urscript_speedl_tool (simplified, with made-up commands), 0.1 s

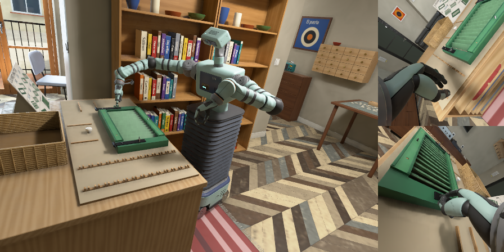R -406 534 1447, -1 100 0, -2 0 -100, 0, tips 27 66 79, 18 95 101, 5 34 54. L 114 409 984, 0 100 0, 94 0 35, 12, tips 12 -27 104, 20 -51 105, 6 -52 105. Base. Camera 600, 5 40 91, 99 -13 0

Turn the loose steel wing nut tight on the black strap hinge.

right: speedl(in_tool([-0.017, 0.074, 0.000, 0.00, 0.00, 0.00]), a=5)
right: rq_move(255)
right: set_thumb([0.000, 0.000, 0.000])
right: set_index([0.008, -0.022, 0.008])
right: set_middle([0.000, 0.000, 0.000])
left: speedl(in_tool([0.000, 0.000, 0.000, 0.00, 0.00, 0.00]), a=5)
left: rq_move(218)
left: set_thumb([0.000, 0.000, 0.000])
left: set_index([0.000, 0.000, 0.000])
left: set_middle([0.000, 0.000, 0.000])
set_base([0.000, 0.000, 0.00])
